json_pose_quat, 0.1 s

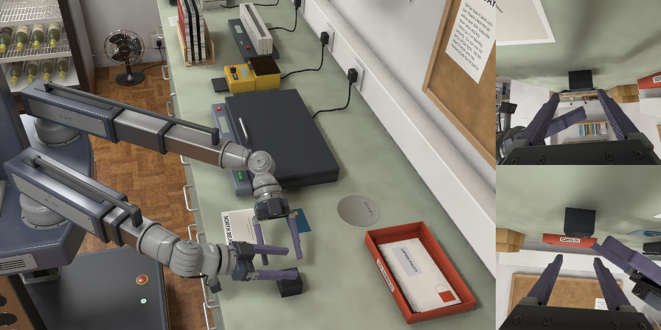R 596 -496 90, 94 1 -34, -1 100 0, 58. L 597 -453 58, 0 -88 -48, 100 0 0, 72. Camera 357 -1146 986, 17 73 -66, 98 -22 0
{"right": {"position": [0.596, -0.496, 0.090], "rotation": [0.573, -0.003, 0.820, 0.003], "gripper": 0.058}, "left": {"position": [0.597, -0.453, 0.058], "rotation": [0.361, 0.606, 0.610, -0.361], "gripper": 0.072}}

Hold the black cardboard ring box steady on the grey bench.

{"right": {"rotation": [0.572, -0.003, 0.820, 0.003]}, "left": {"position": [0.598, -0.453, 0.058]}}
